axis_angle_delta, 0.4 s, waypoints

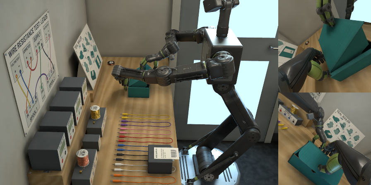R 441 -105 141, 33 4 -94, 93 15 33, 46, tips 15 15 125, 21 76 125, 4 76 125, -13 77 122, -27 79 109. L 574 -62 48, -8 -13 -99, 7 99 -13, 34, tips 15 -22 124, 21 -71 126, 4 -72 125, -13 -72 122, -28 -74 109. Base. Camera 449 1630 1051, 2 -85 -53, -100 -3 0

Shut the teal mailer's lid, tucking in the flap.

right position: 0.3 -0.1 -0.3; rotation: 0.14 -0.97 -0.17 3.0; gripper: 4.2; thumb: 0.0 0.4 -0.1; index: 0.0 0.1 0.0; middle: 0.0 0.0 0.0; little: 0.0 0.0 0.0
left position: 0.0 0.0 0.0; rotation: -0.03 -0.91 -0.40 0.3; gripper: 3.4; thumb: 0.0 0.0 0.1; index: 0.0 0.0 -0.1; middle: 0.0 0.1 0.0; ring: 0.1 0.0 -0.1; little: 0.1 0.0 0.0
base: 0.0 0.0 0.0
